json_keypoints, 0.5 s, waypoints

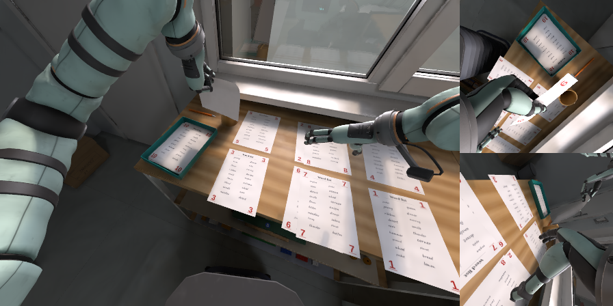R 514 -220 128, 36 -9 -93, 27 96 1, 81, tips 13 -19 99, 17 98 99, 4 98 101. L 608 100 258, 81 -30 -50, 48 -12 87, 0, tips 13 -32 105, 14 -44 106, 6 -37 57. Base. Head 6 36. Camera 234 8 454, 59 9 -80, 10 -99 -3
{"right": {"points": [471.6, -208.6, 239.7, 500.9, -268.4, 127.8, 528.0, -171.5, 128.4], "thumb": [12.9, -19.1, 98.6], "index": [17.4, 97.7, 99.3], "middle": [3.5, 98.3, 100.5]}, "left": {"points": [510.4, 136.5, 318.1, 612.6, 98.8, 267.0, 602.9, 101.2, 249.6], "thumb": [12.6, -32.4, 105.4], "index": [14.4, -43.8, 105.7], "middle": [5.7, -37.0, 57.5]}, "base": [0.0, 0.0, 0.000], "head": [0.107, 0.628]}

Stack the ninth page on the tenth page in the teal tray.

{"right": {"points": [471.8, -208.0, 239.9, 501.0, -267.9, 128.2, 528.1, -171.1, 128.6], "index": [17.3, 97.8, 99.3], "middle": [3.5, 98.5, 100.5]}, "left": {"points": [508.8, 259.5, 316.8, 609.5, 218.1, 265.2, 600.0, 222.3, 247.4], "thumb": [12.7, -39.7, 103.7], "index": [15.5, -35.9, 102.7], "middle": [5.7, -37.0, 57.3]}, "base": [0.0, 0.1, 0.000]}
